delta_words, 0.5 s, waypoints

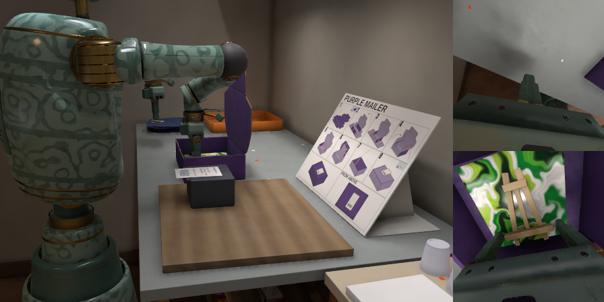R -103 370 1299, 1 100 0, 21 0 -98, 108. L -284 297 1626, 5 100 -7, 49 -8 -87, 0. Base. Camera 1237, 0 26 97, 100 -1 0

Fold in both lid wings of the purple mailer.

R up 37 tipaway 0 L right 0 B500500500
